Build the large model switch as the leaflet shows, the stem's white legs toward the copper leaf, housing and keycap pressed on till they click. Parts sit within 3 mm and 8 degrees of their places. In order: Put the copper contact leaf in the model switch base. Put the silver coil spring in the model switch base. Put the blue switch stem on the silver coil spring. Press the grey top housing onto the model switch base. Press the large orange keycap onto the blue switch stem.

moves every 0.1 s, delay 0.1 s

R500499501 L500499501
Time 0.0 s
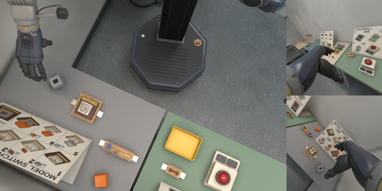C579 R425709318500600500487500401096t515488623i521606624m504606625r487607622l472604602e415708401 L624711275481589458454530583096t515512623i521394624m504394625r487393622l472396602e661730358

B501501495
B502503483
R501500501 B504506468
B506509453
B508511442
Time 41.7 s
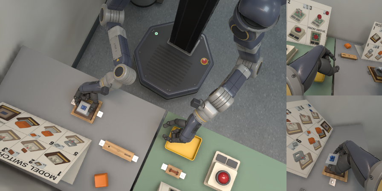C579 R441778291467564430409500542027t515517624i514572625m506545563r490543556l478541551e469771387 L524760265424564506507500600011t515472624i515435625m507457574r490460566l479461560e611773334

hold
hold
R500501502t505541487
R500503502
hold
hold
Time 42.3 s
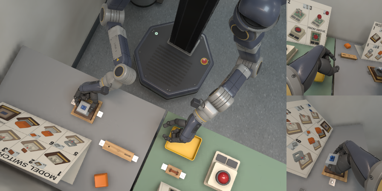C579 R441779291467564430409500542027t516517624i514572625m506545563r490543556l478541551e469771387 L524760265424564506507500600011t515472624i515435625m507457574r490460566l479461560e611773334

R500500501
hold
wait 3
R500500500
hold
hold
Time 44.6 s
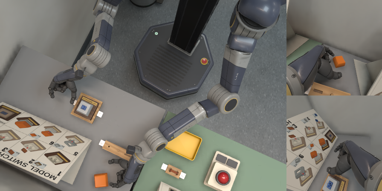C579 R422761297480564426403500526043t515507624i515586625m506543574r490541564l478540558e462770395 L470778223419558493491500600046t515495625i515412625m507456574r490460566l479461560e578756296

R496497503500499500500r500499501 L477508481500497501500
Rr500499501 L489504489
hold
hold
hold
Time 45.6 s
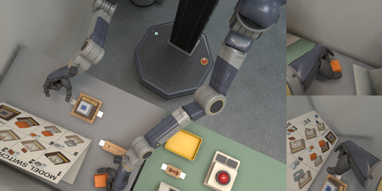C579 R420760298482564425403500523042t515507624i515586625m506544574r490540566l479540559e461769397 L461782216419557490488500599046t515495625i515412625m507456574r490460566l479461560e563748294

L501516501
L501512501500500500500
hold
hold
L501503501
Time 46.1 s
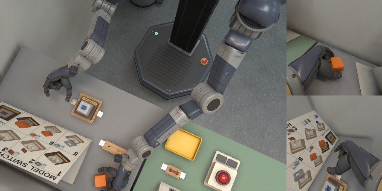C579 R420760298482564425403500523042t515507624i515586625m506544574r490540566l479540559e461769397 L461787216419558489488501599046t515495625i515412625m507456574r490460566l479461559e561749295

hold
Lt500495500i500506500
L501504502
hold
Lt500497500i500505500
Lt500497500i500505500
L502504501t500497500i500505500
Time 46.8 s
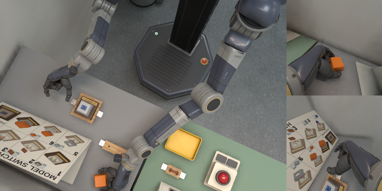C579 R420760298482564425403500523042t515507624i515586625m506544574r490540566l479540559e461769397 L461787216419558489488501599038t515490625i515418625m507456574r490460566l479461559e561748295

Lt500497500i500505500
Lt500496500i500505500
L502499506t500501500i500499500e505501499
L502489513501501501500t501494499i501506499m500500499r500500499e514506499
L503481525501503501500t501486498i501513498m500500497r500500497l500500497e521513502
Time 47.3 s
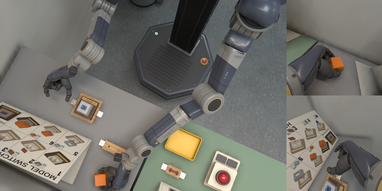C579 R420760298482564425403500523042t515507624i515586625m506544574r490540566l479540559e461769397 L461787218419558490488501599033t515488625i515423625m507456574r490460566l479461560e562749295

L503477540500506501500t501481497i502519496e525518507
L503479549500508501500m500500497r500500497e524518510
L501481550500509501500t501480497i502520496m500500497r500500497l501499497e520514509
L497483550500511500500m500500497e516509506
L493484550500513500500i502519496m500500497r500500497e512504502
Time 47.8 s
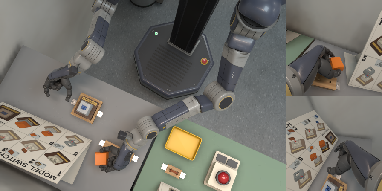C579 R420760298482564425403500523042t515507624i515586625m506544574r490540566l479540559e461769397 L462776241418557500500500600030t515486624i515426625m507456570r490460562l479460556e575758299

L489484549500516500500m500500497r500500497l500500498
L487485548500518500500
L484487548500518500500m500500497r500499497l500500498
L481489547500517500500
L478492547500514500500e488492494
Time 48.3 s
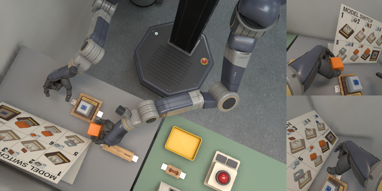C579 R420760298482564425403500523042t515507624i515586625m506544574r490540566l479540559e461769397 L455769268422558524530500595030t515486624i515426625m507456566r490459558l479460553e578758298

L474496545500509500500m500499498r499499499l500499499e482495498
L476504538501505500500e480500504
L482512526500503501500e485503507
L491512514500502501500r500499499l500499499
L498506506
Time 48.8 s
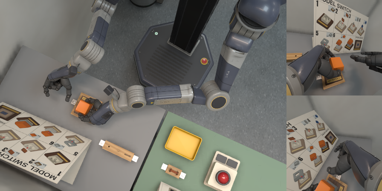C579 R420760298482564425403500523042t515507624i515586625m506544574r490540566l479540559e461769397 L443771288426557535543500590030t515486624i515426625m507455563r490458557l478459551e570757299

hold
hold
hold
L500499500
L499500499499501501500
L500502499
